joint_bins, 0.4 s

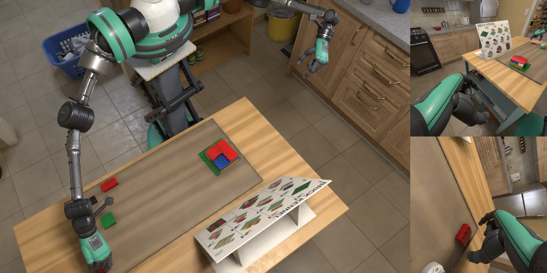R joints 34 57 -14 52 53 -47 -39, 520 -686 954, 0 -45 -89, 99 10 -5, 46, tips 15 5 124, 15 89 126, 6 43 74, -10 41 66, -21 39 59. L joints 36 62 -21 73 110 -82 -23, 477 372 1060, -28 -51 -82, -87 49 0, 38, tips 15 -10 124, 15 -84 125, 6 -43 74, -10 -40 66, -21 -39 59. Torso joints 362. Base. Camera 892 -485 2014, -40 31 -86, 66 75 -4

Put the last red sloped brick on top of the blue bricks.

131 125 127 122 129 131 122 123 128 128 128 128 128 128 128 128 128 128 128 128 128 128 128 128 128 128 128 128 128 128 103 128 128 128 128 128 128 128 128 128 128 128 128 128 128 128 128 128 128 128
